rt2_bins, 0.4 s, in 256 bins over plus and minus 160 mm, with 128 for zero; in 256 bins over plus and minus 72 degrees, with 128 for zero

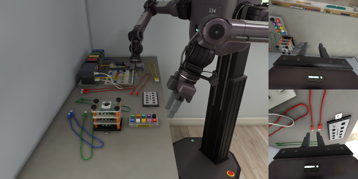R 399 -283 73, 29 30 -91, -71 70 0, 23. L 555 294 249, 34 -17 -93, 47 88 1, 40. Base. Camera 922 760 640, -40 -79 -47, -88 47 -3

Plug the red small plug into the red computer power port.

0 129 128 117 128 128 127 202 128 128 128 128 128 128 162 128 128 128
